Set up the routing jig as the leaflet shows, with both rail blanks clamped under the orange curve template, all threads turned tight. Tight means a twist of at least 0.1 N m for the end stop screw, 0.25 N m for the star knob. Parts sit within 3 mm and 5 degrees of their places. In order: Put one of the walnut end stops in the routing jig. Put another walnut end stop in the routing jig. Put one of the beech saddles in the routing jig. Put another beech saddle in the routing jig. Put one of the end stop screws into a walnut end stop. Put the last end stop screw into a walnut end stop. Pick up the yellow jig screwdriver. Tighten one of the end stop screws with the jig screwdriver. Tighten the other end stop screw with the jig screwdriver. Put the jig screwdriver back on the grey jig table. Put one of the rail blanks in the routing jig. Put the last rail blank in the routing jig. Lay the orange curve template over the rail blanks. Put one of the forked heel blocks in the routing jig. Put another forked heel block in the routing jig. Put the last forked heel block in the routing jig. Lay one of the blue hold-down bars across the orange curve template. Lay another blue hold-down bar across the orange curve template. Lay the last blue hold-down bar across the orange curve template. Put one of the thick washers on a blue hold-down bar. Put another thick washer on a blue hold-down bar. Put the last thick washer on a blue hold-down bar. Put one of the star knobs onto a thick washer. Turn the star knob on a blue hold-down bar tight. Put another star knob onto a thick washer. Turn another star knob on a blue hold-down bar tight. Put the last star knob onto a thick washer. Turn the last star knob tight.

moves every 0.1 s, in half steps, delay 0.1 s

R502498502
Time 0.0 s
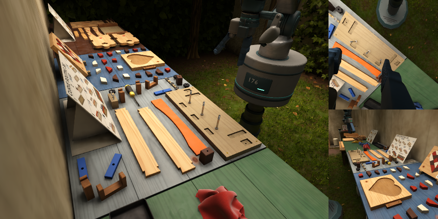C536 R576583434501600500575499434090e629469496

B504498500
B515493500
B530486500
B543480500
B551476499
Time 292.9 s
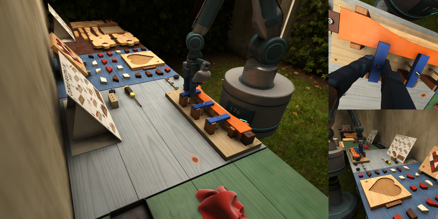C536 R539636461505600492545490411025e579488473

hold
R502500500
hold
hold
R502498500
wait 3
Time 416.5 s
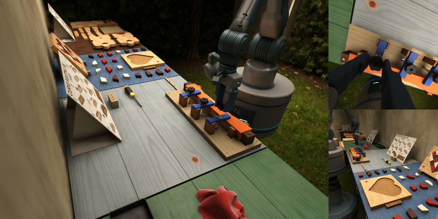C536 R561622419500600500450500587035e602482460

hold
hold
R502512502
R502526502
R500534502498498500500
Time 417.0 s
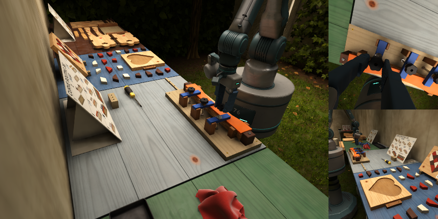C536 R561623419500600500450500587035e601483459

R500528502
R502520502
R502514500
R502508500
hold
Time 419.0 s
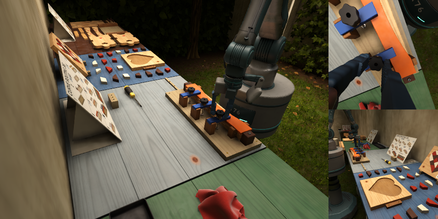C536 R566631413500600501592500461035e598485452

R491500492498622502500
R491500494498622502500
R488500498500622500500
R487500502500622500500
R489500504500622500500
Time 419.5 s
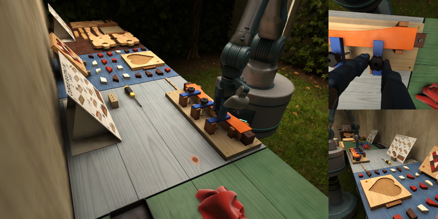C536 R562631410500600500513500401035e596486450

R488500508500622502500
R490500510500622502500
R491500515500622502500
R495500515500622502500
R499500518500622502500
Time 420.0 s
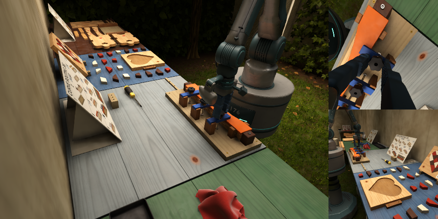C536 R558631412500600500420500439035e594487451

R501500518500620502500
R505500519500620500500
R508500520500622500500
R511500516500614500500
R508500510502574500500
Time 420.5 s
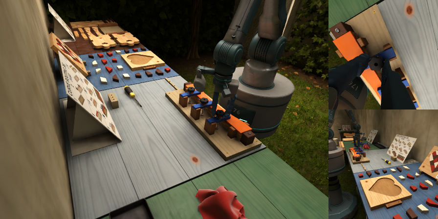C536 R558631416500600499404500529035e594486453

R505500505502530500500
hold
hold
R502500502500502500510
R500500502500494500500
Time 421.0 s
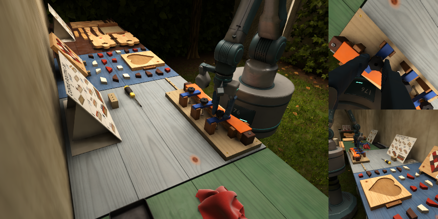C536 R559631418500600500419500558035e595486454

R495500495500450500500
R492500486502404500500
R495498481500378500500
R500498480500372500500
R506498481500372500500
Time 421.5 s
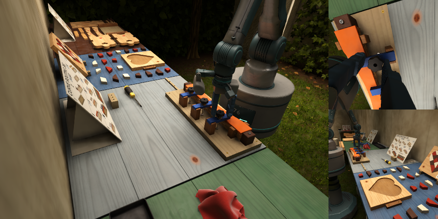C536 R558631415501600500400501497045e593487452

R510498479500372502500
R514496482498372500500
R519496487498372500500
R520498492500372500500
R523498494500372500500
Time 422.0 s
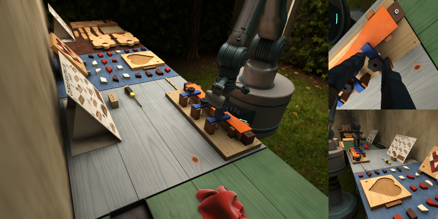C536 R560631410500600500459500409045e595487450

R525498499500372498500
R523498506500374498500
R522498512500372500500
R519498516500372500500
R517498517500372500500
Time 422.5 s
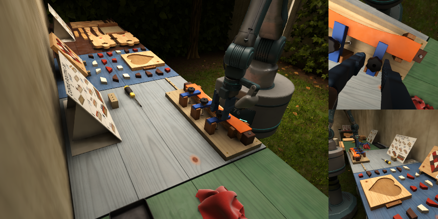C536 R565631411500600500555500417045e597486450

R510498520500374498500
R506498523500372498500
R501498525502372500500
R498498524502372500500
R494498521502372500500
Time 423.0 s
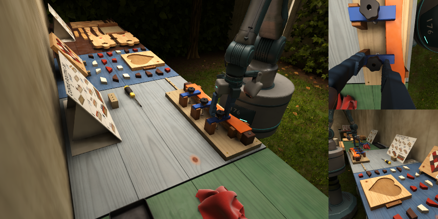C536 R568631416500600500599500513045e599485453

R488498520500372500500
R485498517500372500500
R481498513500372500500
R478498506502372500500
R480498500502372500500
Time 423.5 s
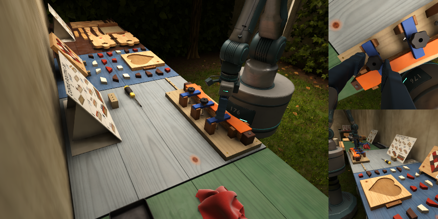C536 R564631420500600500521500598045e598485455

R483498495502382500460
R491498494500422500460
R498498498500476502460
R508498501498544502463
R516498503500596502500
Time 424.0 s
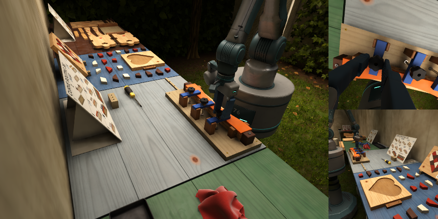C536 R561631419500600501458500591035e596485454

R520498502500624500500
R518498499498628500500
R519498495498628500500
R516498493498628500500
R514498490498628500500
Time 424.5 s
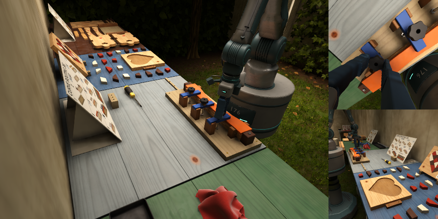C536 R565631418499600501559500581035e598485454

R512498488498628500500
R508498487498628500500
R505498487496630499500
R501498486496630499500
R498498487498628500500
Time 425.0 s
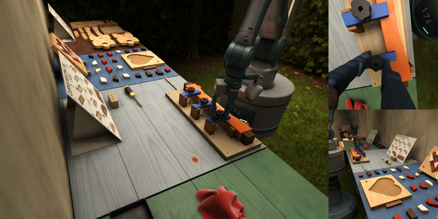C536 R567631414500600501600500494035e598485452

R496498489500628500500
R491498492498628500500
R491498496498630500500
R488498498500630502500
R487498502500630500500
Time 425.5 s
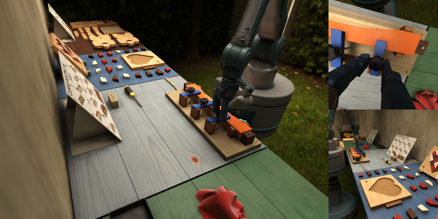C536 R563631410500600500528500404035e596486450

R489498506500630500500
R488498510500628500500
R492498513500628500500
R493498515500630502500
R497498518500630502500
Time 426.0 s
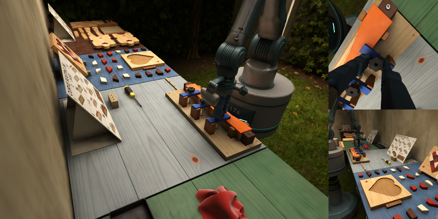C536 R559631412500600500426500432035e594487450

R501498518500628500500
R503498519500628500500
R506498520500628500500
R509498518500620500500
R508498512500580500500
